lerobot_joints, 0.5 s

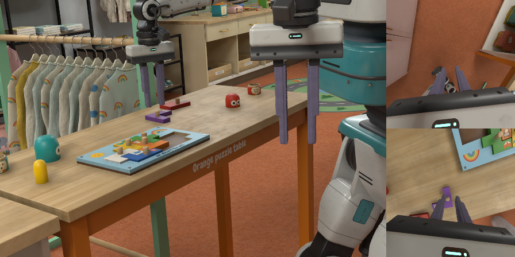R joints 80 69 -87 88 -93 83 98, 466 -441 61, 0 0 -100, 98 20 0, 29. L joints 127 77 -121 119 -80 91 105, 369 362 173, 0 0 -100, 91 -42 0, 29. Torso joints 354. Camera 692 1131 430, -20 -94 -28, -97 23 -7
{"right_j1.pos": 79.9, "right_j2.pos": 68.9, "right_j3.pos": -87.3, "right_j4.pos": 88.3, "right_j5.pos": -93.3, "right_j6.pos": 83.1, "right_j7.pos": 98.1, "right_grip.pos": 23, "left_j1.pos": 127.2, "left_j2.pos": 76.7, "left_j3.pos": -121.0, "left_j4.pos": 118.6, "left_j5.pos": -80.2, "left_j6.pos": 90.9, "left_j7.pos": 105.1, "left_grip.pos": 23, "t1.pos": 354.2}

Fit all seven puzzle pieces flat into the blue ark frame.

{"right_j1.pos": 78.7, "right_j2.pos": 69.7, "right_j3.pos": -87.6, "right_j4.pos": 87.0, "right_j5.pos": -93.6, "right_j6.pos": 81.7, "right_j7.pos": 96.7, "right_grip.pos": 23, "left_j1.pos": 127.2, "left_j2.pos": 76.7, "left_j3.pos": -121.0, "left_j4.pos": 118.6, "left_j5.pos": -80.3, "left_j6.pos": 90.9, "left_j7.pos": 105.1, "left_grip.pos": 23, "t1.pos": 354.2}
